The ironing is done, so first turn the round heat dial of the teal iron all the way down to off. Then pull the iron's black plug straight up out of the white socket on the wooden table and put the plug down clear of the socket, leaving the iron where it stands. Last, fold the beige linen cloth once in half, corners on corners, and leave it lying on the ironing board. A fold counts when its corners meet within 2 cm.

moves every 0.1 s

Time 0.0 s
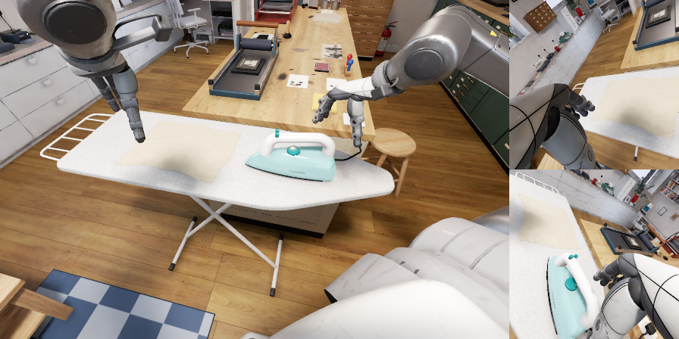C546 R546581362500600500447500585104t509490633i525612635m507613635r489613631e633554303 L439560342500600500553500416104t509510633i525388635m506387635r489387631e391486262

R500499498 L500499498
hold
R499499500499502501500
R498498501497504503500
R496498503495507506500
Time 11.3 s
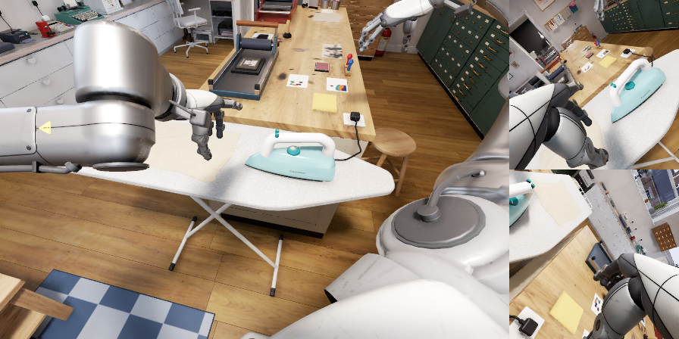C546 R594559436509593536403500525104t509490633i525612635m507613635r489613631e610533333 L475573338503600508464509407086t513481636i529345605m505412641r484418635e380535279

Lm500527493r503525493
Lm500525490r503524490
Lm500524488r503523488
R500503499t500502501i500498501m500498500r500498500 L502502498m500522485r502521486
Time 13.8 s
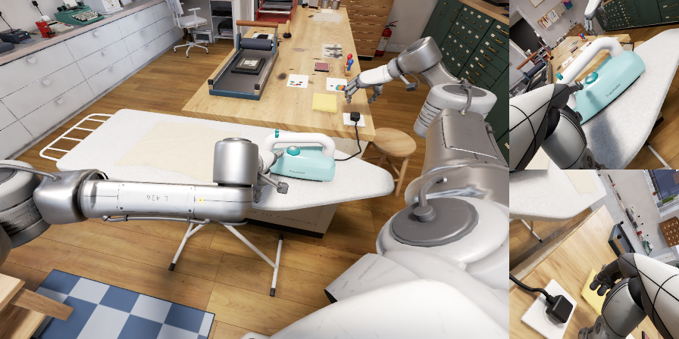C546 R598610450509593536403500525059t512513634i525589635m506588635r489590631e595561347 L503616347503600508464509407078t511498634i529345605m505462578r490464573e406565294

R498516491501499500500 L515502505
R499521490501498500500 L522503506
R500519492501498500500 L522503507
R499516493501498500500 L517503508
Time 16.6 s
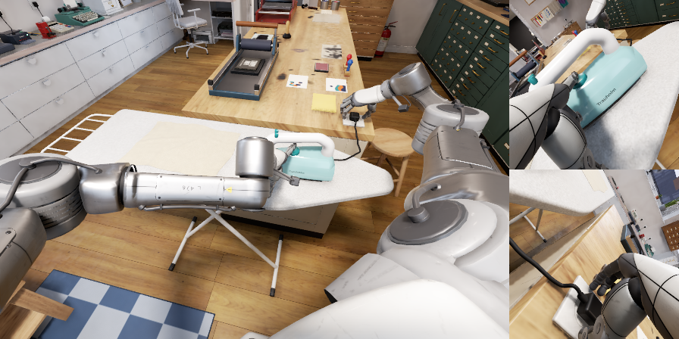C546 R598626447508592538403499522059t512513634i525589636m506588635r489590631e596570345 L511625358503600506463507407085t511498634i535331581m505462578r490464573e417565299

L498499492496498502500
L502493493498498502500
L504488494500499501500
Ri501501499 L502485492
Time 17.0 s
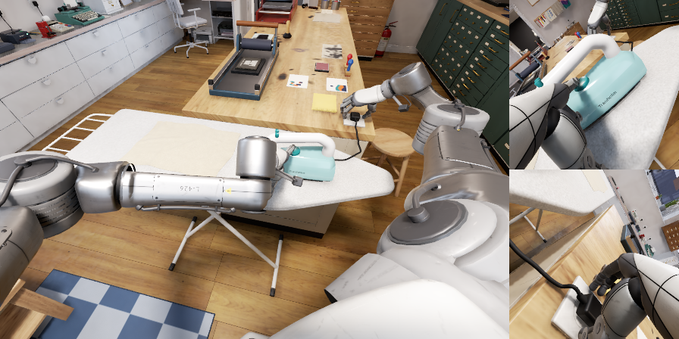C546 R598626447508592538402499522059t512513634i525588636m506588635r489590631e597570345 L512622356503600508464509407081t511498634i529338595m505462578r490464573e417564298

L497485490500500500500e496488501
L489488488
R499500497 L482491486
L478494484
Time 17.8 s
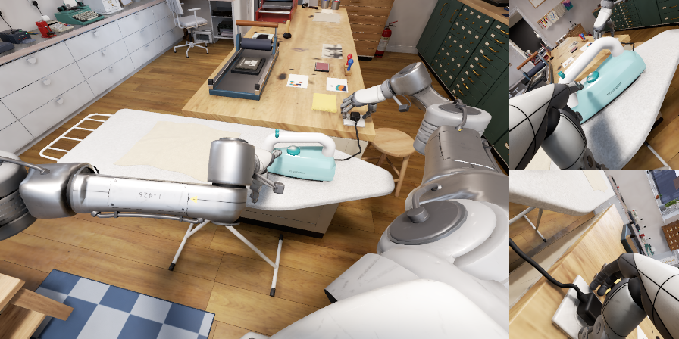C546 R598626447508592538403499522059t512513634i525589635m506588635r489590631e597570344 L501615346504600508464509407078t511498634i529345605m505462578r490464573e403560294

hold
hold
L500499499
Rt500502500i500498500m500498500r500498500
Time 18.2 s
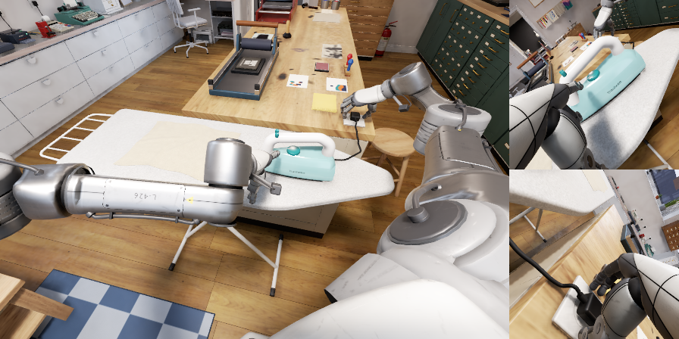C546 R598626447508592538403499522059t512513634i525589636m506588635r489589631e597570344 L500615346503600508464509407078t511498634i529345605m505462578r490464573e403560294

Rt501505500i500495500m500495500r500495500
Rm500495500r500495500
Rt501504500i500495500m500495500r500495500
Rt501504500i500495500m500495500r500495500
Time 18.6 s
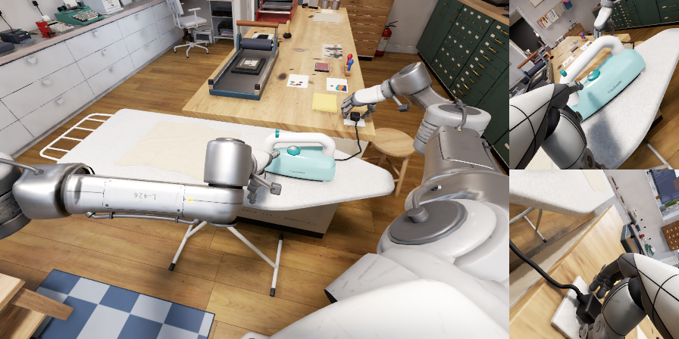C546 R598626447508592538403499522050t513518634i525587636m506582635r489583631e597570344 L500615346503600508464509407078t511498634i529345605m505462578r490464573e403560294

Rm500495500r500495500
Rt501503500i500495500m500495500r500495500
Rt501503500i500495500m500495500r500495500
Rt501503500i500495500m500495500r500495500
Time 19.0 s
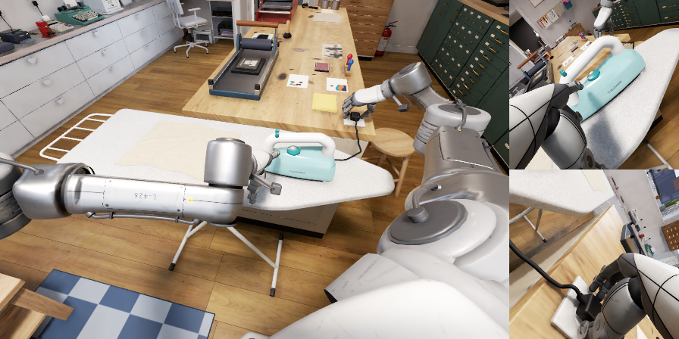C546 R598626447508592538403499522042t514522634i524585636m506576635r489577631e597570344 L500615346503600508464509407078t511498634i529345605m505462578r490464573e403560294

Rt501503500i501494500m500495500r500495500
Rt500499500m500495500r500495500
Ri501494500m500498500r500495500
Ri500494499m500500499r500495500
Ri500493499r500498500
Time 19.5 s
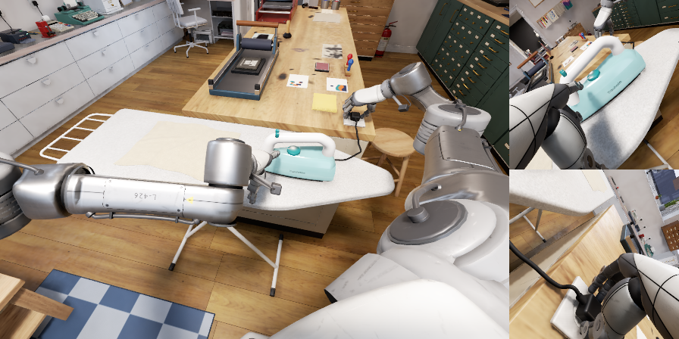C546 R598626447508592538403499522040t514521634i525581636m506572636r489571632e597570344 L500615346503600508464509407078t511498634i529345605m505462578r490464573e403560294

Ri500494500r500500499
hold
Ri500495500m500501500
Ri500493499
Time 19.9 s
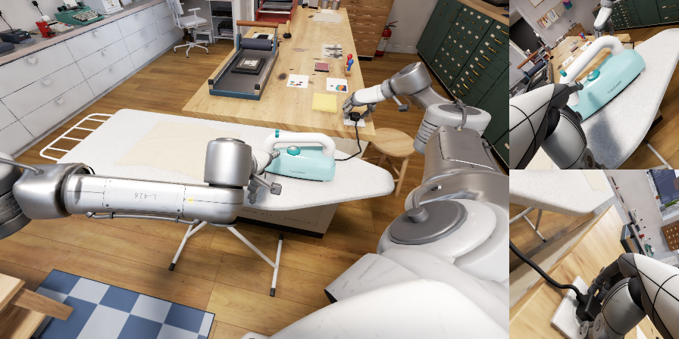C546 R598626447508592538403499522038t514521634i524578636m506573635r489571631e597570344 L500615346503600508464509407078t511498634i529345605m505462578r490464573e403560294

Ri500493499r500501500
Ri501494499
Ri501495500
hold
Rt501512498i499495498m500497499r500499500
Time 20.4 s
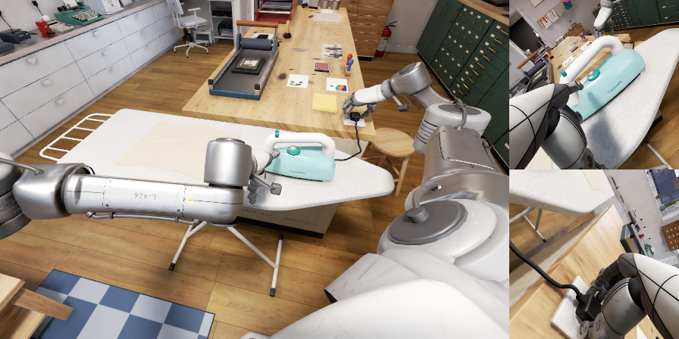C546 R598626447508592538403499522035t514522634i525572636m506574635r489572631e597570344 L500615346503600508464509407078t511498634i529345605m505462578r490464573e403560294

Rt504536489i498482494m500490497r500496499
Rt507554474i497470487m500484494r500493498
Rt508557469i497466484m499483493r500491498
Rt508557468i495464483m499480492
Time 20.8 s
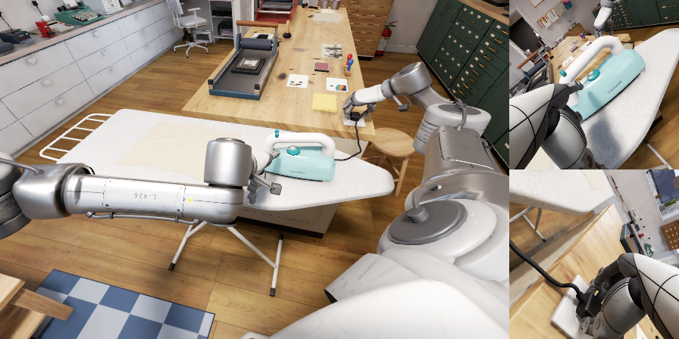C546 R598626447508592538403499523029t515527633i527572635m507573635r488569630e597570344 L500615346503600508464509407078t511498634i529345605m505462578r490464573e403560294

Rt508557468m499479492
Rt508556468
Rt508556467m499479491r501494498
Rt508557467
Rt508556467r501495499
Rt508556467i495463483 Lt500501500i498505506
Rt508556467 Lt499505501i493517517m501497501r500499500
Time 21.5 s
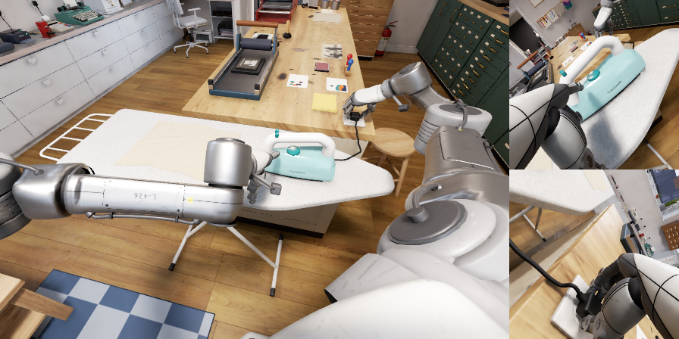C546 R598626447508592538403499523029t515527633i525572635m508573635r488567630e597570344 L500615346503600508464509407077t511498634i527348608m505461578r490464573e403560294

Rt508556468 Lt498509500i490527522m501494501r500496499
Rt508556467 Lt499510499i491535522m501493502r500494499
Rt508556467 Lt499507499i495526513m501495501r500494499
Rt508556467
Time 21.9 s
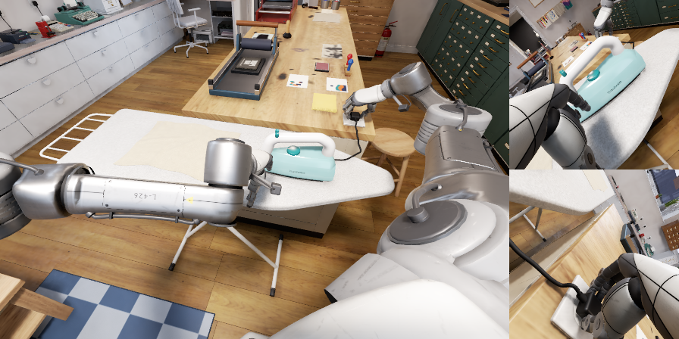C546 R598626447508592538403499523029t515527633i525572635m508573635r488567630e597570344 L500615346503600508464509407074t509509633i517383632m507454580r490458571e403560294

Rt508556467
Rt508556467
Rt508556467m498478490
Rt508556467
Rt508556467 Lt500499500i499504501
R499499496t508556467 L491498502t501495501i500509502
R499496496t508556467 L478495506499499501500t501492500i500512501e484489494
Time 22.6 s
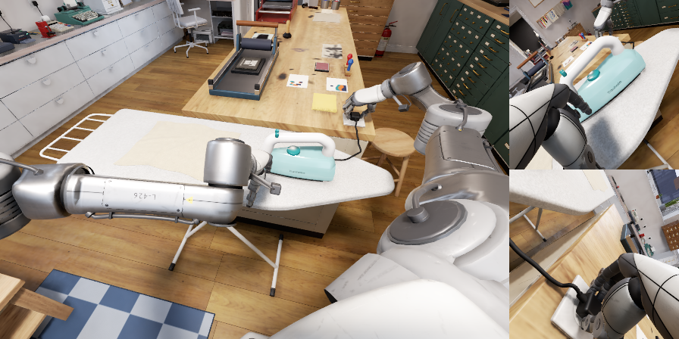C546 R598626447508592538403499523029t515527633i525572635m506573635r488567630e597570344 L500615346503600508464509407071t509509633i516390635m507454580r490457571e402560293

R499492497t508556467 L462492511t502491500i500512500e476484490
R499488497t508556468 L452490514499499501500t502490500i500510500
R499483496t508556468i496463482 L446489516498499501500t502490500i500510500
R499478496t507556468 L444488516t502490500i500510500
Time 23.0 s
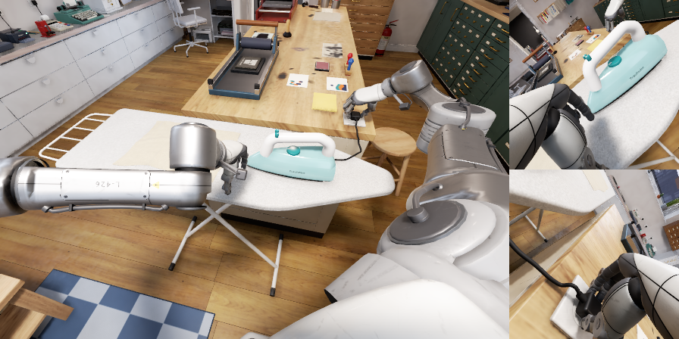C546 R598625446508592537402500522029t515527633i525572636m506573635r489565630e598568343 L481612351502600506465506406049t511495634i516407636m507454580r490457571e390553286

R498470496t509557467i496464483m499480492r500495499 L444487516498499500500t502490500i500511500
R495469496502500499500t509557467 L444488515498499501500t502489500i500510500
R484479500503500499500t508553471i497466485m500481492 L445489517498499501500t502489501i500505500
R471488504506500499500t506548477i497470488m500483493r501497499 L445489519498499501500t500499500i500503499e482479484
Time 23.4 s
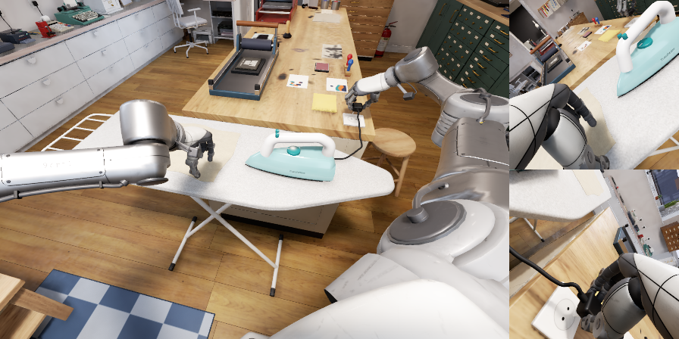C546 R596614448509591540403500523029t515527633i524572636m506573636r488563629e603563342 L459607359501600503466503406029t513482634i516419636m507454580r490457571e379547279

R461495506508500498500t507552473i497467486m499482492r501497500 L444491519498499501500t501483497i502520495m500499498r500499498e486479486
R457497506509500498500t509556467i496464483m499480491r501497499 L444492518498499501500t500502500i500501500m500499500r500499500
R459503505508500499500t509557467m499479491r500497499 L444498517t500501500r500500501
R464511504507499499500t509557467r500498500 L444504517499499501500t500504501
